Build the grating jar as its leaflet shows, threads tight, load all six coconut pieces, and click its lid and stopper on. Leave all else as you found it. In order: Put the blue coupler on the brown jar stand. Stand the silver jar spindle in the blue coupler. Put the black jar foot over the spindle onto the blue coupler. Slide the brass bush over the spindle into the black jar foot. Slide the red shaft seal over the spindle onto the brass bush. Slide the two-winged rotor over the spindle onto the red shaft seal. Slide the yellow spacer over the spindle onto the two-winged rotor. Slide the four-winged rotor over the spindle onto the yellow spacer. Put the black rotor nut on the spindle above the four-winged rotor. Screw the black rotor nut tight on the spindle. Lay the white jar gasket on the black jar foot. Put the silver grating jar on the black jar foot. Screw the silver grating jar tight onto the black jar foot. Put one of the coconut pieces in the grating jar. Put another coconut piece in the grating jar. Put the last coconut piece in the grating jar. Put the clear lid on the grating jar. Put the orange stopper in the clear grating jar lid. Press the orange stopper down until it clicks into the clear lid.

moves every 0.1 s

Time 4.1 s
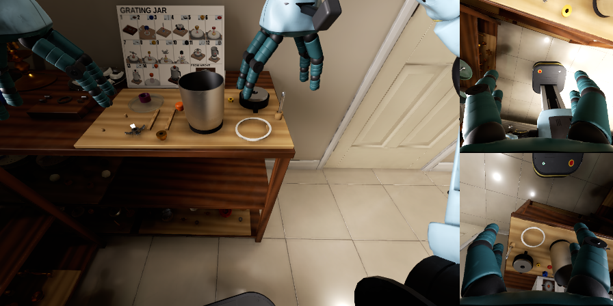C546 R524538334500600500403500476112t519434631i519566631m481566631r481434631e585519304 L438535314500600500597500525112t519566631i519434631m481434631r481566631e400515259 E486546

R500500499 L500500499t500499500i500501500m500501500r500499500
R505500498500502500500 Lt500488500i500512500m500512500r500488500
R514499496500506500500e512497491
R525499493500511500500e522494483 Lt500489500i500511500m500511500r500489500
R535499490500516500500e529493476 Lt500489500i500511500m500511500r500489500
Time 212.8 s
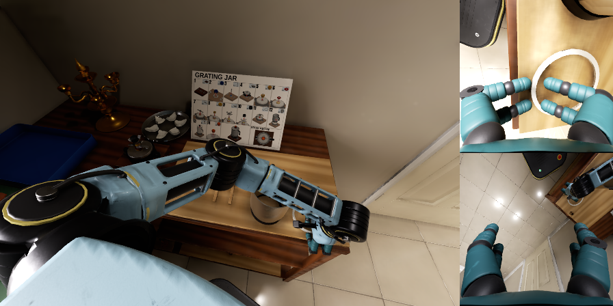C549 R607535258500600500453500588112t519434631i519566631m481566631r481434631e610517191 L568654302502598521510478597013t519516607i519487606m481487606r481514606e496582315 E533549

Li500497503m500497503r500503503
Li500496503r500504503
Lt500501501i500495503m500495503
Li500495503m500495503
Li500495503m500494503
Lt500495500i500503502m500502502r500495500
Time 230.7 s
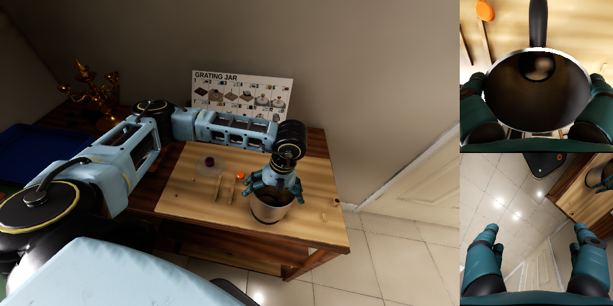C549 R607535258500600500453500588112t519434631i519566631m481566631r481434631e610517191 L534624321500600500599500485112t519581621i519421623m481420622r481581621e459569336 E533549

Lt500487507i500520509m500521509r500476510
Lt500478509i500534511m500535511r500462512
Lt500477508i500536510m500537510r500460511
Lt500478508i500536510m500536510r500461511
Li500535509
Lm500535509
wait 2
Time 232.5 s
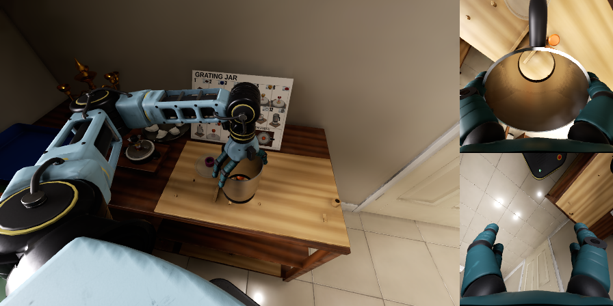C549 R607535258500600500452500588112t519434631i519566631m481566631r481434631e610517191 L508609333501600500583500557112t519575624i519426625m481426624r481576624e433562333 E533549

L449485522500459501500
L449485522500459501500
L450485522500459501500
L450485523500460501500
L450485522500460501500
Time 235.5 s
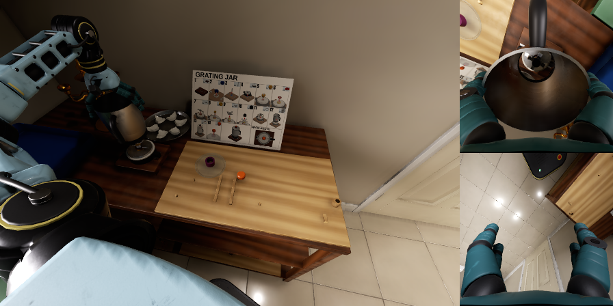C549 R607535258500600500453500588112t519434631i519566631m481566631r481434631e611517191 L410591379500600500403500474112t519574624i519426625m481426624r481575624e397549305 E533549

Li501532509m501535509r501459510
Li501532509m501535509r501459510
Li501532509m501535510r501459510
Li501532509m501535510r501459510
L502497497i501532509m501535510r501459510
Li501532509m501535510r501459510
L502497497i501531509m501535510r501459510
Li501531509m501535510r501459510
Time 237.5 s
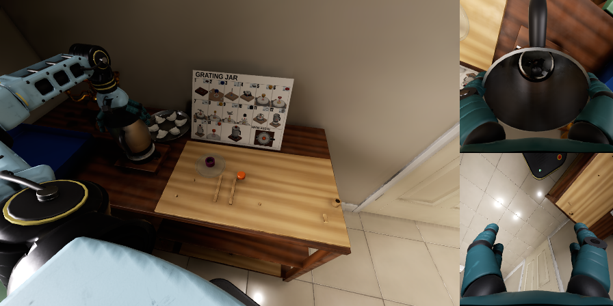C549 R607535258500600500452500588112t519434631i519566631m481566631r481434631e611517191 L410606379500600500403500474112t519574624i519426624m481425624r481575624e396549303 E533549

L501514498i501531509m501535510r501459510
L500510498i501531509m501535510r501459510
L500505499i501531509m501535510r501459510
Li501531509m501535510r501459510
L500500499500500500500t499482507i501531509m501535510r501459510
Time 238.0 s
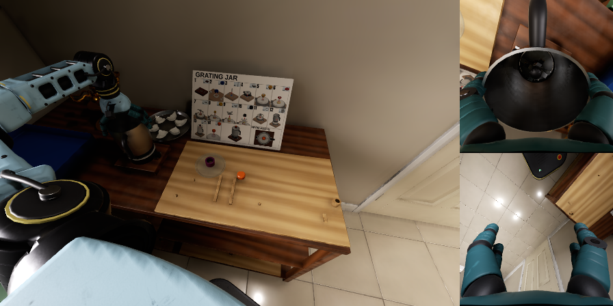C549 R607535258500600500453500588112t519434631i519566631m481566631r481434631e611517191 L410610379500600500403500474112t519574624i519426624m481425624r481575624e396549304 E533549

Li501531509m501535510r501459510
Li501531509m501535510r501459510
Li501531509m501535510r501459510
L500500499500509500500i501531509m501535510r501459510
L500500499500522500500i501531509m501535510r501458510
L500500499500539500500i501531509m501535510r501458510
L500500499500554500500i501531509m501535510r501458510
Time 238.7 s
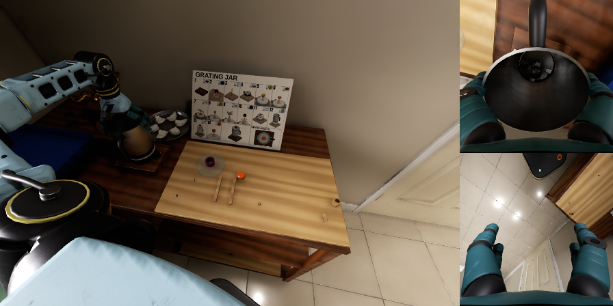C549 R607535258500600500452500588112t519434631i519566631m481566631r481434631e611517191 L410610379500600501400500494112t518574624i519426624m481425624r481575624e396549304 E533549

L500500499500564500500i501531509m501535510r501458510
L501500499500570500500i501531509m501535510r501458510
L501500499500572500500i501531509m501535510r501458510
L501500499500572500500i501531509m501535510r501458510
L501500499500572500500i501531509m501535510r501458510
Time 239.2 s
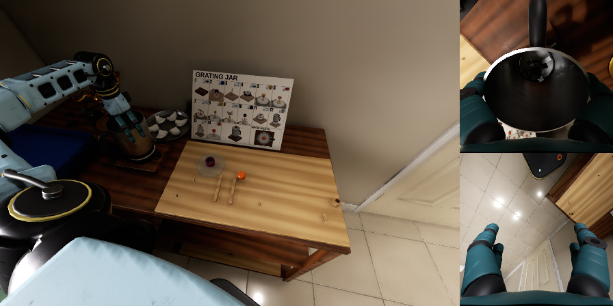C549 R607535258500600500452500588112t519434631i519566631m481566631r481434631e611517191 L410610379500600501438500579112t518574624i519426624m481425624r481575624e396548304 E533549

L501500499500572500500
L501500499500572500500e500504502
L502501499500572500500
L502500499500571500500
L502500499500572500500
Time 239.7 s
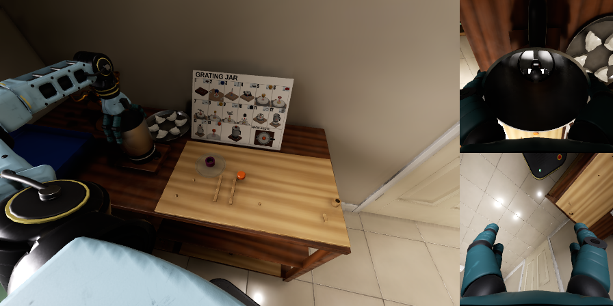C549 R607535258500600500452500588112t519434631i519566631m481566631r481434631e611516191 L410610379501600500535500594112t518574624i519426624m481425624r481575624e396549304 E533549

L502500499500572500500
L501500499500572500500
L501500499501571500500
L501500498501571500500
L501500498501572500500
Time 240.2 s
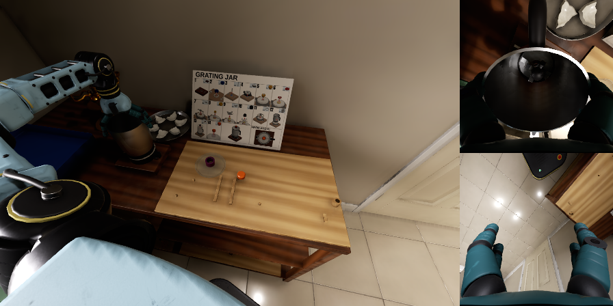C549 R607535258500600500452500588112t519434631i519566631m481566631r481434631e611516191 L411610379500600499598500519112t518574624i519425624m481425624r481575624e397549305 E533549

L501500498500572500500
L501500498500572500500
L501500498500572499500e499503500
L501500498500572499500
L501500498500572499500i501531509m501536510r501458510
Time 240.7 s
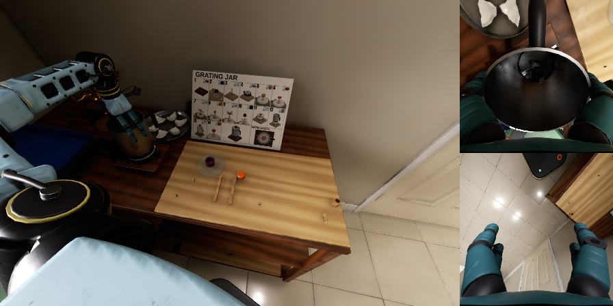C549 R607535258500600500452500588112t519434631i519566631m481566631r481434631e611516191 L411610379500600499567500426112t518574624i519425624m481425624r481575624e396549304 E533549

L500500498500566499500
L500500498500557499500
L500500498500541500500
L500500498500523500500
hold
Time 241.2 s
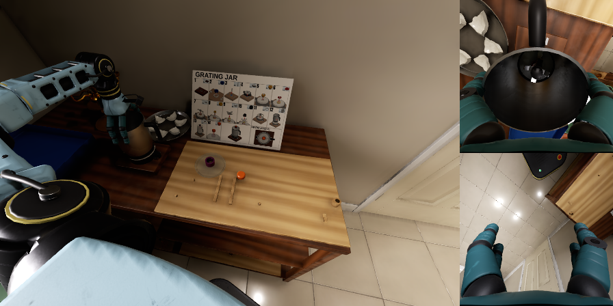C549 R607535258500600500453500588112t519434631i519566631m481566631r481434631e611516191 L411610379499600500500500400112t518574624i519425624m481425624r481575624e396549304 E533549

hold
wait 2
L500501499t499488505i501521508m501525509r501471509
Lt500497502i500506503m500507504r500492504
L500499499500499500500t500501500i500499500m500499500r500501500
L499488499500494500500
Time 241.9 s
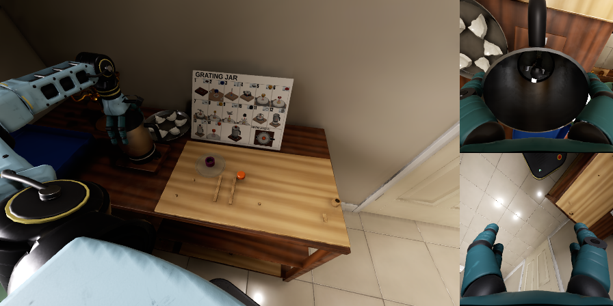C549 R607535258500600500453500588112t519434631i519566631m481566631r481434631e611516191 L411610379499600500498500400112t518577623i519422623m481421622r481577623e396549304 E533549

L499477500500486499500m500502501
L499470500501468499500r500498501
L500472499500451500500
L500481498500439500500t500503499i500498499m500498499r500502499
L500490499500434500500t500505498i500496498m500496498r500504498
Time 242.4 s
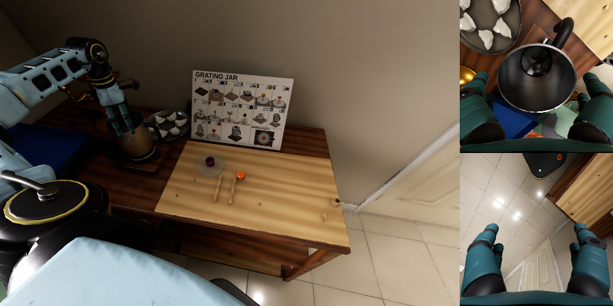C549 R607535258500600500452500588112t519434631i519566631m481566631r481434631e611516191 L410601379500600500551500414112t518577624i519423624m481423623r481577623e396548304 E533549

L500496499500432500500t500505498i500495498r500505498
L500498499500432500500t500504498i500496498m500497498r500504498e499504501
L500499498500432500500m500498499
L501499498500432500500
L500499499500431500500i500499499r500501499
